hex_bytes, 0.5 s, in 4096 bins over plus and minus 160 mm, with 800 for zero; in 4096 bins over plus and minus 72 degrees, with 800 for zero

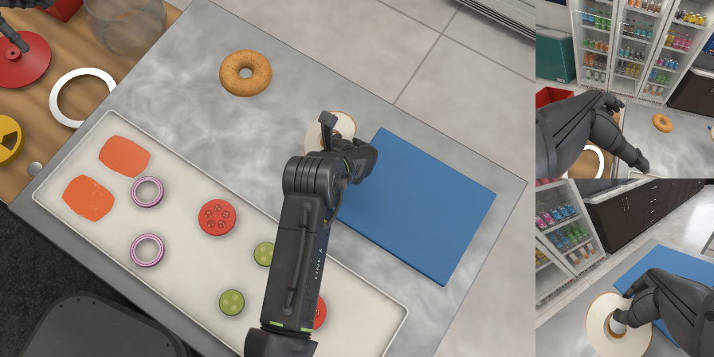R 121 790 365, -16 68 72, 95 30 -8, 5, tips 12 26 105, 13 50 105, 5 37 60, -8 34 54, -18 33 48. L -366 647 501, 75 63 -21, -19 -10 -98, 81, tips 13 10 103, 18 -89 104, 3 -89 105, -11 -90 102, -24 -88 86. Base. Camera 1765, -1 94 35, 100 1 0

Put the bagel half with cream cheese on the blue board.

750AEF63F80583789DFCC8008008008008008008017FE80D800800800800800800800800800800800800000800800800800800800800800800800800800800800800800800800
